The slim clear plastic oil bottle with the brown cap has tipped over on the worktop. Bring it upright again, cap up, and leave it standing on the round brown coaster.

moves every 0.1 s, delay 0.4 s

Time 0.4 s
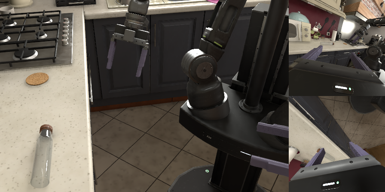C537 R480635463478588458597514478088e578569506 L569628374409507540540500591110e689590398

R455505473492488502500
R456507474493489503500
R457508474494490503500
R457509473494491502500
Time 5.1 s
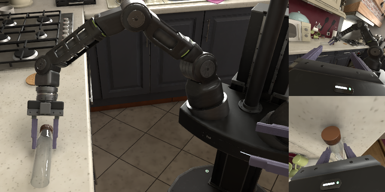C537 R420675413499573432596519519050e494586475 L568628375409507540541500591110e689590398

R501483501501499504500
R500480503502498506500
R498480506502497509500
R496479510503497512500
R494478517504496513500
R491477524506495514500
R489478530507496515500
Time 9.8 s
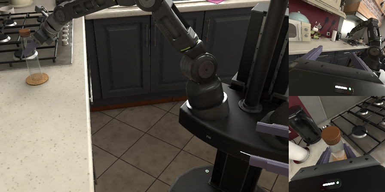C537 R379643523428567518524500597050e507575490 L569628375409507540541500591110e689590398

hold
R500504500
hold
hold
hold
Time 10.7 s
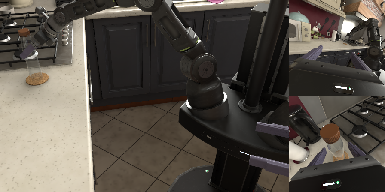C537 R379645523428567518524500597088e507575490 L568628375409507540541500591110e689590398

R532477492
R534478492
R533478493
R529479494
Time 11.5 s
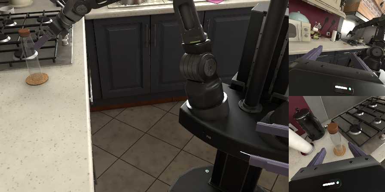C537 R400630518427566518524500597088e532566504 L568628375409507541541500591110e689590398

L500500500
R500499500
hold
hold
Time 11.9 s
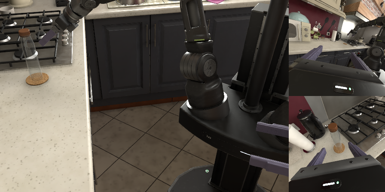C537 R405627517428567518524500597088e537566507 L568628375409507540541500591110e689590398

hold
hold
hold
hold
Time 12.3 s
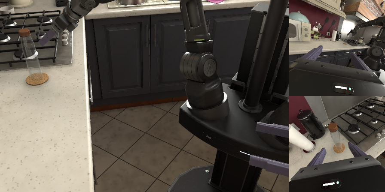C537 R405627517428567518524500597088e537566506 L568628375409507540541500591110e689590398

hold
hold
hold
hold
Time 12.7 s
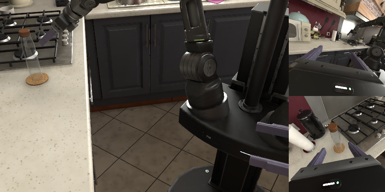C537 R404627517428567518524500597088e537566506 L568628375409507540541500591110e689590398

done
